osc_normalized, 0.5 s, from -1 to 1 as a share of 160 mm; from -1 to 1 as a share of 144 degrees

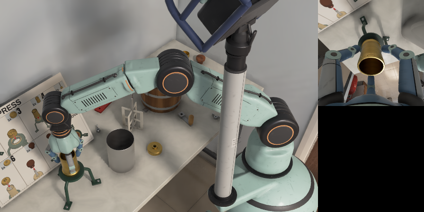R 228 601 165, 0 0 -100, -54 -84 0, 59, tips 0 -37 147, 32 19 147, -32 19 147. Base. Camera -568 685 1205, 62 -32 -72, -44 -90 2

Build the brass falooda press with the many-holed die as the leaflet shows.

[0.000, 0.000, 0.000, 0.000, 0.000, -0.014, 0.52, 0.000, 0.042, -0.006, -0.049, -0.031, -0.009, 0.043, -0.027, -0.011, 0.000, 0.000, 0.000]
